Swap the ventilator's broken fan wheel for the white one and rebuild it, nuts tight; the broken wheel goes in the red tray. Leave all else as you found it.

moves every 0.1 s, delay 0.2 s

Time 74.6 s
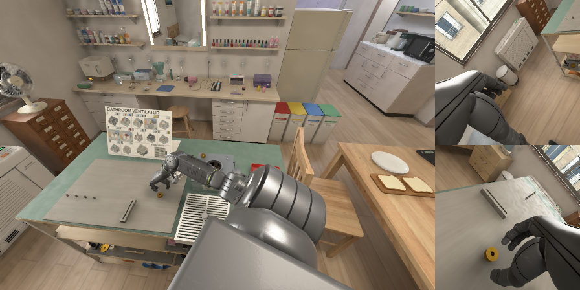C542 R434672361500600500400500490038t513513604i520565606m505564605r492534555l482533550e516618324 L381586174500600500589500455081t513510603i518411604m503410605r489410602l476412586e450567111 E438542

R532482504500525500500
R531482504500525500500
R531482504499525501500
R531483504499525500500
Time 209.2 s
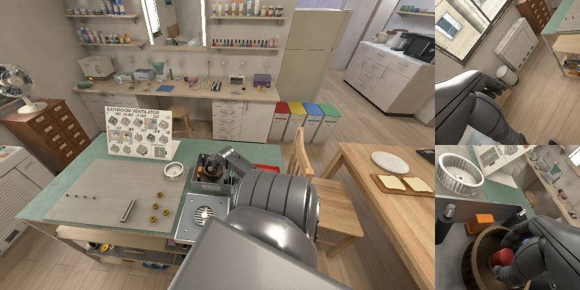C542 R494672391500600500447500585029t512518604i520560605m505560605r492534555l482533550e553617314 L380586174500600500589500455081t513510603i518411604m503410605r489410602l476412586e449567111 E438542

hold
hold
hold
R496500502
R493500504
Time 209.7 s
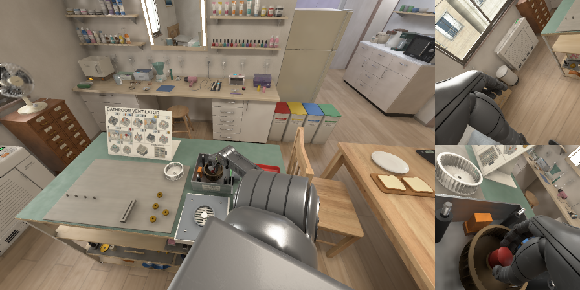C542 R494671391500600500447500585029t512518604i520560605m505560605r492534555l482533550e553617314 L380586174500600500589500455081t513510603i518411604m503410605r489410602l476412586e449567111 E438542

R501499509
R512499512
R517499508
R517500501t500505500
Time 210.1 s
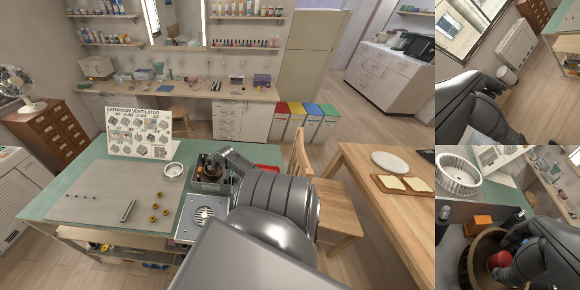C542 R493671393500600500447500585033t513515605i520560605m505560605r492534555l482533550e552616316 L380586174500600500589500455081t513510603i518411604m503410605r489410602l476412586e449567111 E438542

R514500494t500504500
R510500488t500501500
R500499486
R489500485
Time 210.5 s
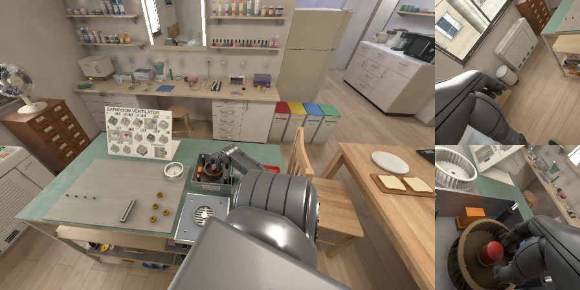C542 R498671393500600500447500585029t513519605i520560605m505560605r492534555l482533550e554615315 L380586174500600500589500455081t513510603i518411604m503410605r489410602l476412586e449567111 E438542

R481500484
R478500485
R481500492i500493499
R486500500
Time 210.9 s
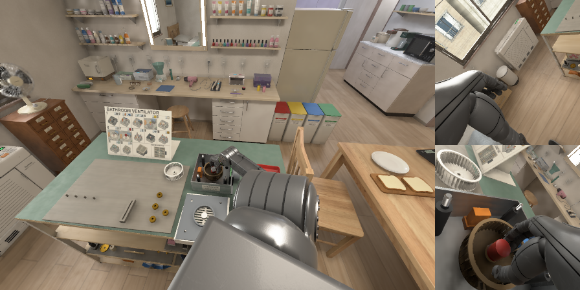C542 R496671389500600500447500585032t513518604i520566606m505561605r492534555l482533550e555617312 L380586174500600500589500455081t513510603i518411604m503410605r489410602l476412586e449567111 E438542

R490499508i500499500m500494499
R496499512i500501500
R503499513m500499500
R511500513m500501500
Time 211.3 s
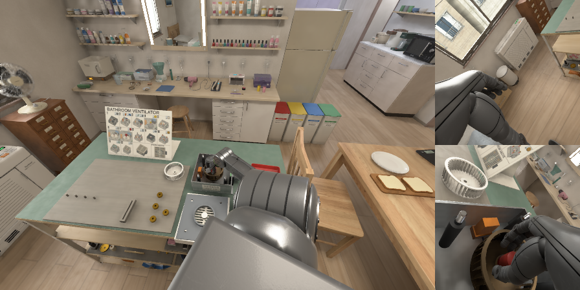C542 R491671389500600500447500585028t513519604i520559605m505560605r492534555l482533550e551618314 L380586174500600500589500455081t513510603i518411604m503410605r489410602l476412586e450567112 E438542

R517499513
R520499512
R519500507t495504499
R516500500t494506499
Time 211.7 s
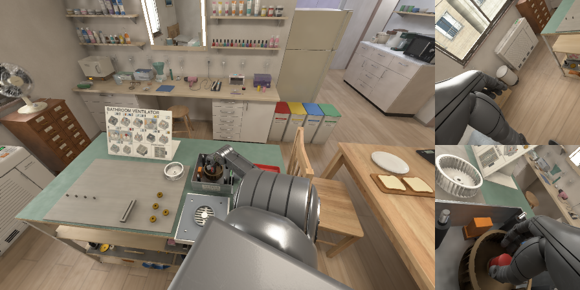C542 R494671393500600500447500585033t517514605i520560605m505560605r492534555l482533550e552616316 L380586174500600500589500455081t513510603i518411604m503410605r489410602l476412586e450567112 E438542

R513500493
R509500488t500501500
R500499486
R490500485
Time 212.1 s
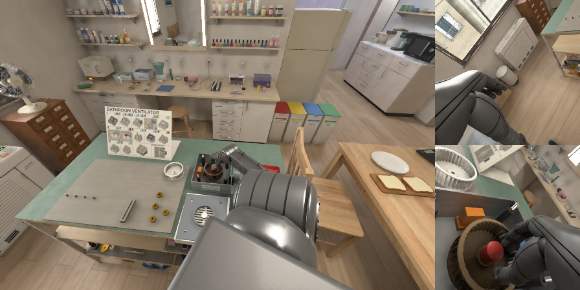C542 R498671393500600500447500585028t511519604i520560605m505560605r492534555l482533550e555615314 L380586174500600500589500455081t513510603i518411604m503410605r489410602l476412586e449567111 E438542

R481500484t501499500i500499500
R478500485i501495500
R481500492i501493500
R486500500m501495499
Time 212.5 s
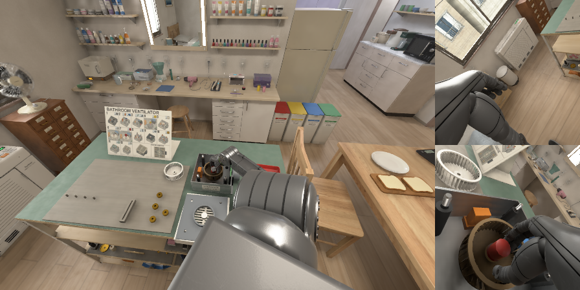C542 R496671389500600500447500585032t512519604i519566605m505561605r492534555l482533550e555617312 L380586174500600500589500455081t513510603i518411604m503410605r489410602l476412586e449567111 E438542

R490499508i500499500m501494499
R496499512i500501500
R503499513m500499500
R511500513m500501500
